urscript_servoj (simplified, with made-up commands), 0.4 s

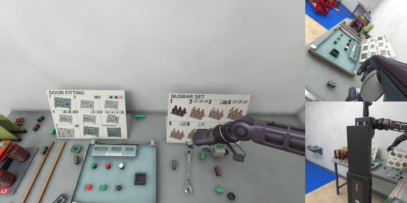R joints 42 79 -76 119 92 -34 -43, 342 -227 258, 0 1 -100, 37 93 1, 18, tips 14 18 91, 14 61 91, 5 37 62, -8 34 56, -18 33 50. Torso joints 923. Base. Head -9 49. Camera 128 -19 821, 65 -10 -75, -15 -99 0
servoj([0.7379, 1.3837, -1.3327, 2.0739, 1.5996, -0.5926, -0.7435])
rq_move(197)
set_thumb([0.014, 0.018, 0.091])
set_index([0.014, 0.061, 0.091])
set_middle([0.005, 0.037, 0.062])
set_ring([-0.008, 0.034, 0.056])
set_little([-0.018, 0.033, 0.050])
set_torso([0.923])
set_base([0.000, 0.000, 0.0000])
set_head([-0.1511, 0.8516])

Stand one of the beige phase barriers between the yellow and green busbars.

servoj([0.7406, 1.3832, -1.3328, 2.0790, 1.5839, -0.5986, -0.7265])
rq_move(195)
set_thumb([0.014, 0.017, 0.091])
set_middle([0.005, 0.036, 0.061])
set_ring([-0.008, 0.035, 0.055])
set_base([-0.002, 0.043, -0.0084])
